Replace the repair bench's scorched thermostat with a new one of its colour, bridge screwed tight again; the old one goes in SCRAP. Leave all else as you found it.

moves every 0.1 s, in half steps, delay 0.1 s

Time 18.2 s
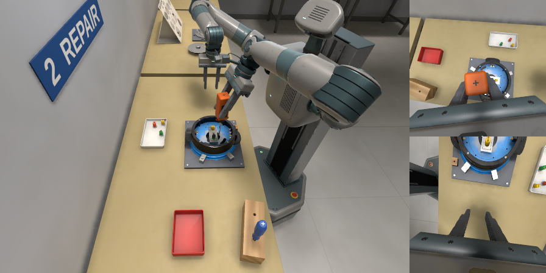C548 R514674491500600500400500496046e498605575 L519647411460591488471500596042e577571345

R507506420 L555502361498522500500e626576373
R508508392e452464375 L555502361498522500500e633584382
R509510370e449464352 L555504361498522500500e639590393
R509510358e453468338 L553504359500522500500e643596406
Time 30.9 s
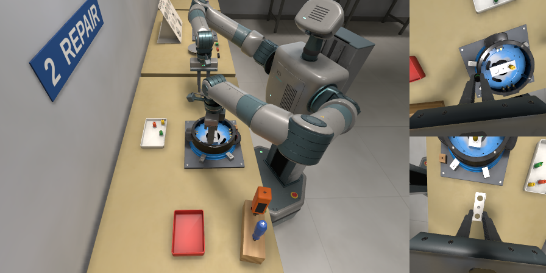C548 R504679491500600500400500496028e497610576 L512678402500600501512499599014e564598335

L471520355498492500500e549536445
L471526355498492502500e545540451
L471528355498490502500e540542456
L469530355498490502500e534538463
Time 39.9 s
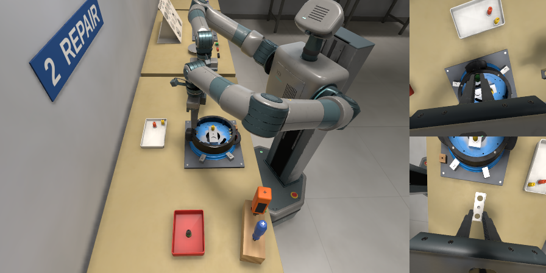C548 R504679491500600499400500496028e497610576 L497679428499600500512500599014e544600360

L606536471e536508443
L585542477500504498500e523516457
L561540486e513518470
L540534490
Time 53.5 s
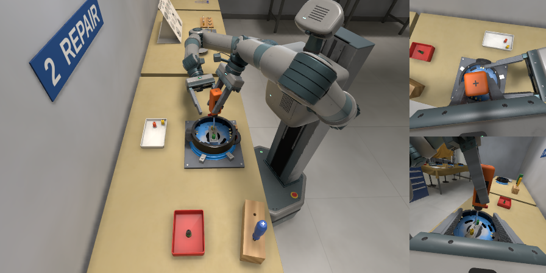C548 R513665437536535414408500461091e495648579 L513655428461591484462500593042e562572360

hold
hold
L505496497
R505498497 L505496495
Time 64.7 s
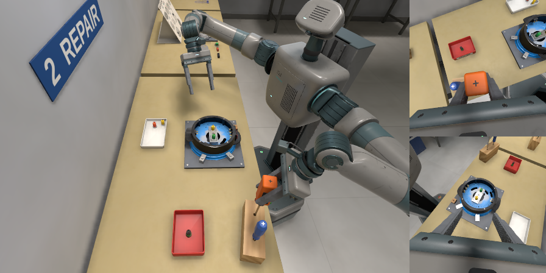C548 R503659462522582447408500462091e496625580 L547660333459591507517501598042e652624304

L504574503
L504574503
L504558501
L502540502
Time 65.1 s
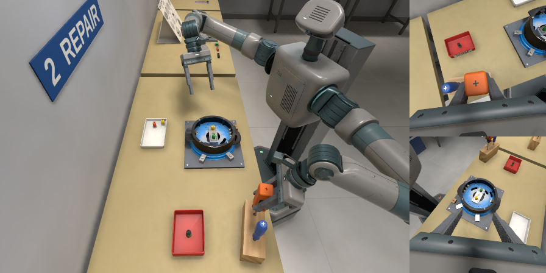C548 R503659462522582447408500462091e496625580 L547671333459591507517501598042e654628304

hold
L502506502
hold
hold
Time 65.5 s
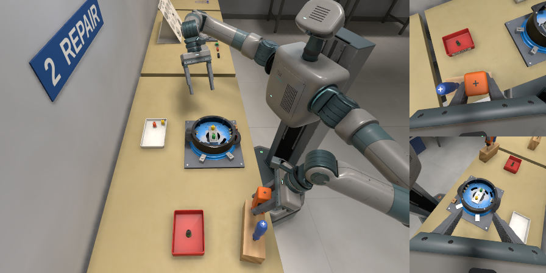C548 R503659462522582447408500462091e496625580 L547675333459591507517501598042e655630304

hold
L502498500500500500528
hold
hold
hold
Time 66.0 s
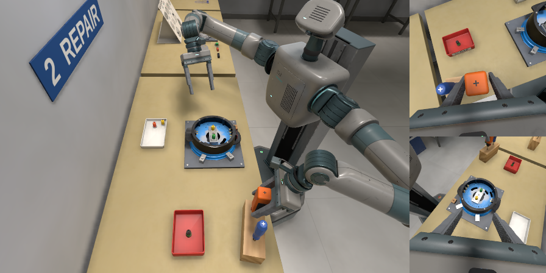C548 R503659462522582447408500462091e496625580 L547675333459591507517501598070e655630304

L502498502
L506490501
L510480502
L520456499
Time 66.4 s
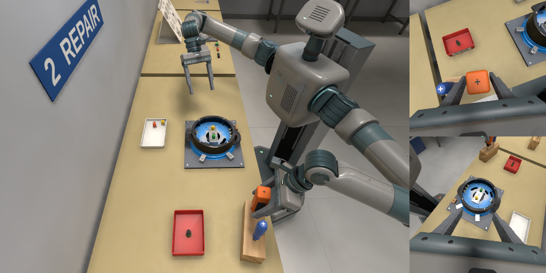C548 R503659462522582447408500462091e496625580 L547675333459591507517501598070e655630304

L531432497
L543406495
L550390494
L554382493
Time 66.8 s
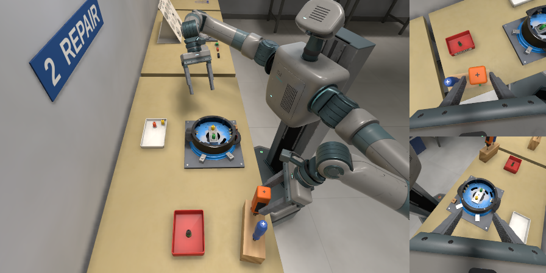C548 R503659462522582447408500462091e496625580 L552665332459591507517501598070e658629305

L554386495
L543406495e505476505
L533430497e500482502
L520458499e498486502
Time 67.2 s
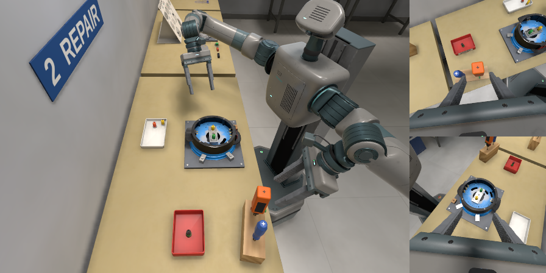C548 R503659462522582447408500462091e496625580 L560648331458591507517501598070e660627306

Le500494500
hold
hold
hold
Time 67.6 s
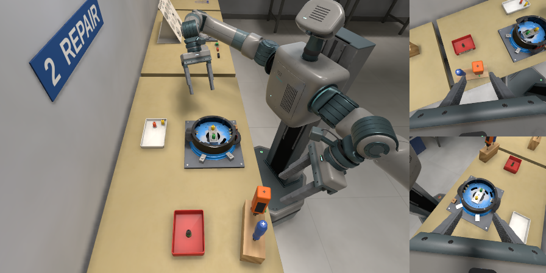C548 R503659462522582447408500462091e496625580 L561645330459591507517501598070e660626306

hold
hold
hold
hold
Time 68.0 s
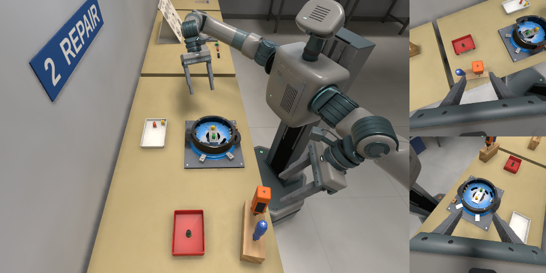C548 R503659462522582447408500462091e496625580 L561645330459591507517501598070e660625306

hold
hold
hold
hold
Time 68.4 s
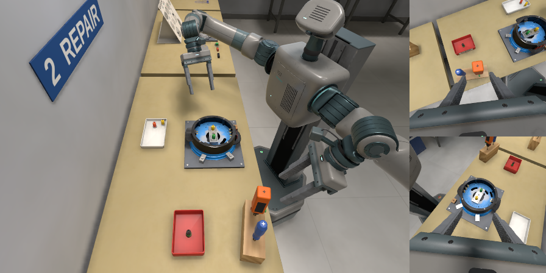C548 R503659462522582447408500462091e496625580 L561645330459591507517501598070e660626306

done
